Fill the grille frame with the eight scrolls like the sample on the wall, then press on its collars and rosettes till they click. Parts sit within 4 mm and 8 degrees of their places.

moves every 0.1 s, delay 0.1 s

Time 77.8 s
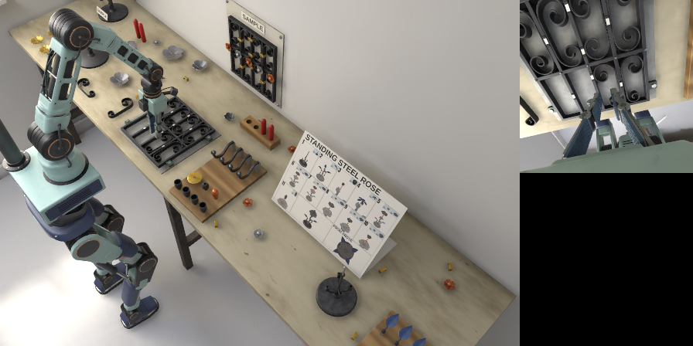C553 R394846569492599493568500426022e364708531

R454495547503499497500
R455499547503499498500
R455504547503499498500
R456509547503499498500
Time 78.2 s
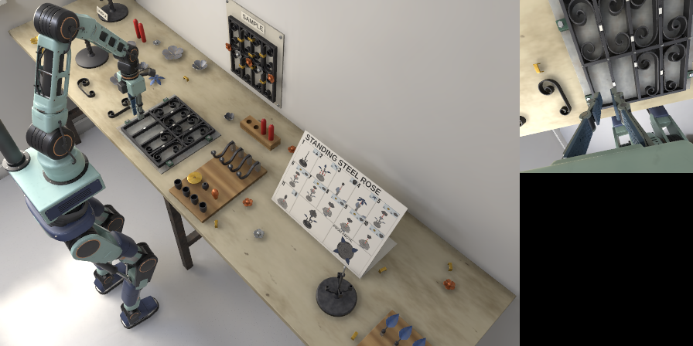C553 R376844586496600495569499427022e357708537

R458515543503499498500
R465519536503500498500
R477522523
R491520510
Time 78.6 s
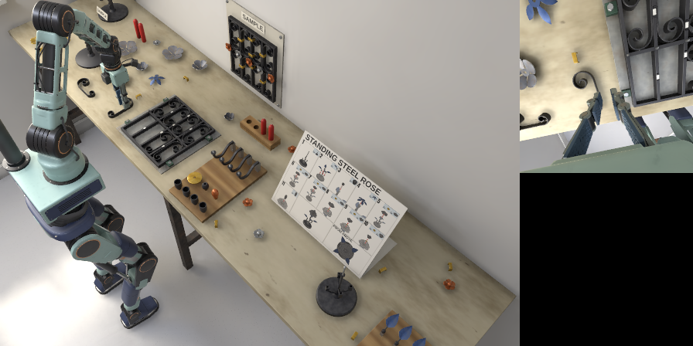C553 R357851607500600499569499428022e349716552

R499512503
hold
R500500499501499500500
hold
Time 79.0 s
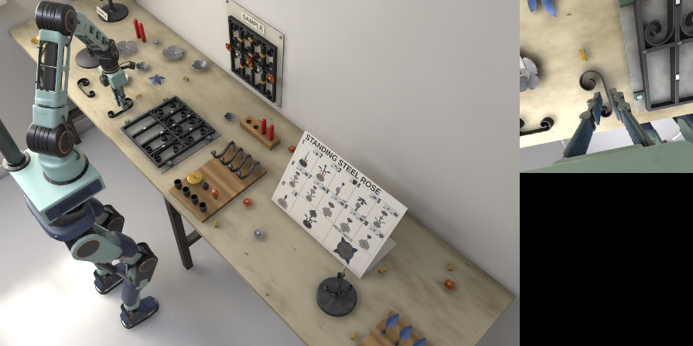C553 R356856608500600499569500428022e350717554

hold
hold
R500504499
R499508498
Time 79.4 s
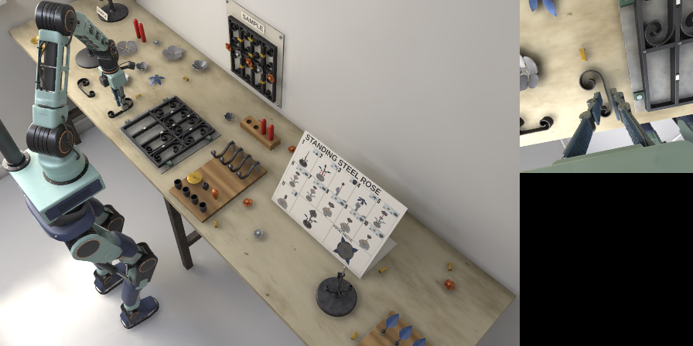C553 R356856608500600500570500428022e350717554

R499509498
R499507500
R500505500
R500504500
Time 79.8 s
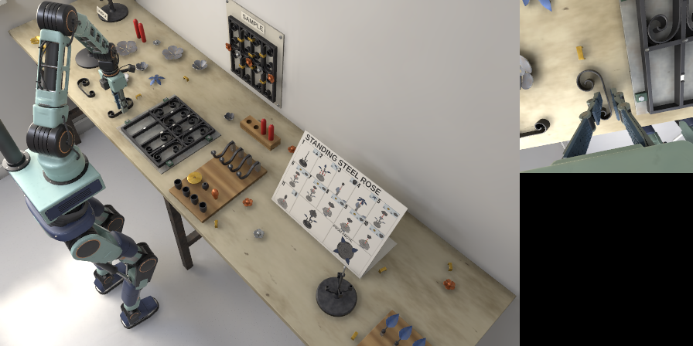C553 R356860607500600500570500428022e350719556

hold
hold
R500500500500500500478
hold
hold
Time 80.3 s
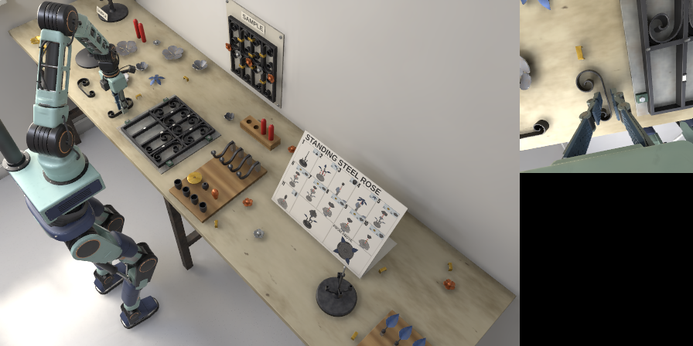C553 R356860607500600500570500428020e350719556

hold
hold
hold
hold
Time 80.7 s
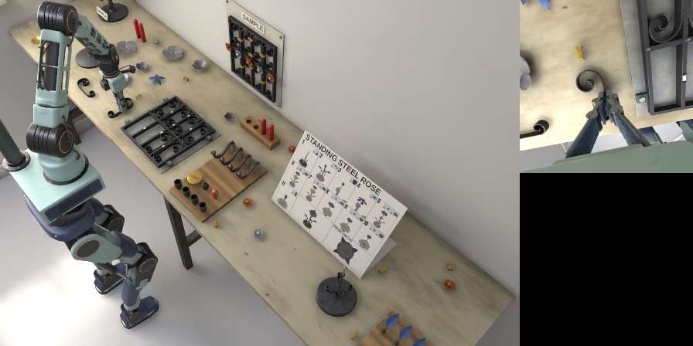C553 R356860607500600500570500428002e350719556

hold
R501489499
R505478496
R517471484500501500500
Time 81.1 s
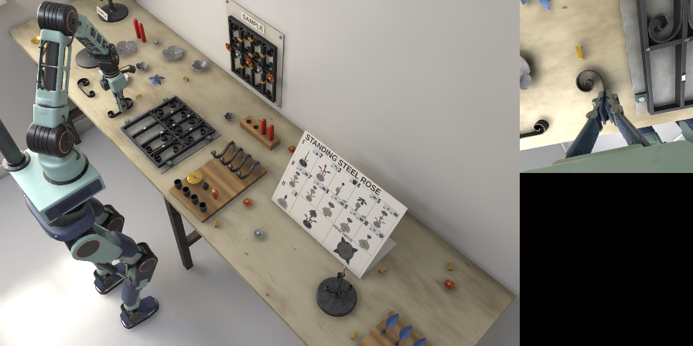C553 R356857607500600500570500428002e350717553

R529471471
R538479463500501501500
R542489458500502500500
R540502459499502500500
